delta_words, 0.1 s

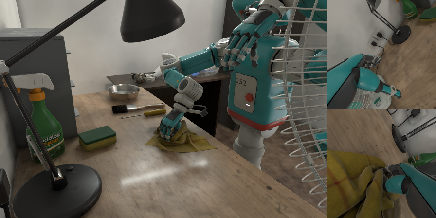R 35 343 575, 0 100 0, -74 0 -67, 0, tips 14 45 71, 15 48 83, 3 39 79, -8 39 81, -18 40 72. L 139 75 388, 0 100 0, 88 0 47, 63, tips 10 8 81, 14 -69 82, 3 -70 83, -8 -70 80, -19 -69 68. Camera 353, 1 39 92, 100 -3 0

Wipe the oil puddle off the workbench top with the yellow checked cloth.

R right 21 up 1 near 45 ccw 3t503516483i497465482m500497499l500501500 L right 0 tipaway 0
